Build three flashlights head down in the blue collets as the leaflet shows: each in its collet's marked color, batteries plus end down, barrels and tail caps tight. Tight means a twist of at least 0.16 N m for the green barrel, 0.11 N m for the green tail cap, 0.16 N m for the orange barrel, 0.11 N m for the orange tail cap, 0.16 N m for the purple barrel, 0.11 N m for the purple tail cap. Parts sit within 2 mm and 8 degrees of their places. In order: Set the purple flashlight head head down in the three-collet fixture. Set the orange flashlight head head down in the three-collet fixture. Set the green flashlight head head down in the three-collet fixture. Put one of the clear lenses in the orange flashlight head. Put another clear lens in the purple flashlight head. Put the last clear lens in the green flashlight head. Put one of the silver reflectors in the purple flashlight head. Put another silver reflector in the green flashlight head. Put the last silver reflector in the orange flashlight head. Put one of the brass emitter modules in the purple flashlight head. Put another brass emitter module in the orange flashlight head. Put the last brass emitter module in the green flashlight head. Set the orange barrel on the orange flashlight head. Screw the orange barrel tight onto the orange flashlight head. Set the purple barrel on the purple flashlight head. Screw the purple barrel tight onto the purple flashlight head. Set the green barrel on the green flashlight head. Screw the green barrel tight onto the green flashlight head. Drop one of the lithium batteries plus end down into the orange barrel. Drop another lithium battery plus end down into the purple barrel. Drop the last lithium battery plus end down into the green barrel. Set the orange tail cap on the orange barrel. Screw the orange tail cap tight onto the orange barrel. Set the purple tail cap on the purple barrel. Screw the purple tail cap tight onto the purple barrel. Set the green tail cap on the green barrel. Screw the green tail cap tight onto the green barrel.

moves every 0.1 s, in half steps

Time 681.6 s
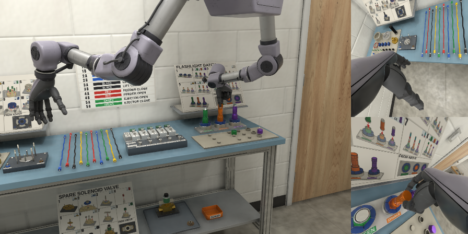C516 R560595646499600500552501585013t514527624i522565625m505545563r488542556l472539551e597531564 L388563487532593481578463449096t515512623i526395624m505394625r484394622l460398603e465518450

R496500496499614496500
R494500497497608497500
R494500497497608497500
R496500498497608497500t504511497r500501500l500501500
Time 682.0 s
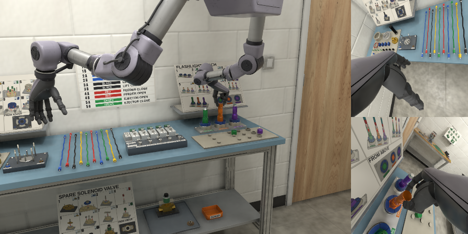C516 R559596646499600501599501514013t514527624i522565625m505545563r488542556l472539551e579530576 L388563487532593481578463449096t515512623i526395624m505394625r484394622l460398603e465518450

R496500498497592497500
R497500500499570499500
R499500499499542499500
hold
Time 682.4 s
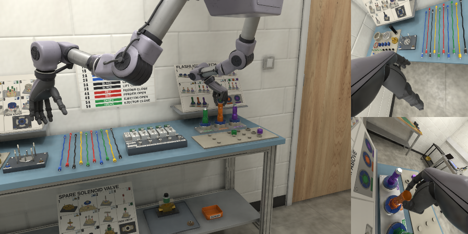C516 R559596646500600501594500466013t515527624i522565625m505545563r488543556l472540551e572526586 L388563487532593481578463449096t515512623i526395624m505394625r484394622l460398603e465518450

Rt503509498i499490497
Rt502506499i499494498
Rt502504499i499496499m500500501
Rt501502500i500498500
Rt500501500i500499500m500500499
R500500500500498500500t500499500i500500499m500500499
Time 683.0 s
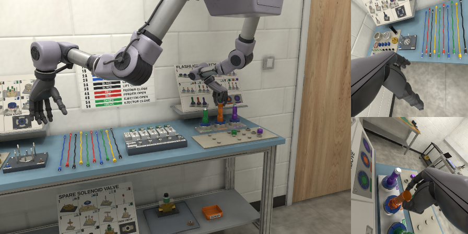C516 R558595645500600500593500463015t515526624i522566626m505545563r488543556l472540551e572525586 L388563487532593481578463449096t515512623i526395624m505394625r484394622l460398603e465518450

Ri500501500
R500500500500484500500i500501500
R501500501500464500500t500498500i500502500
R504502499500434500500t500495500i500505500m500499503r500499502l500499502
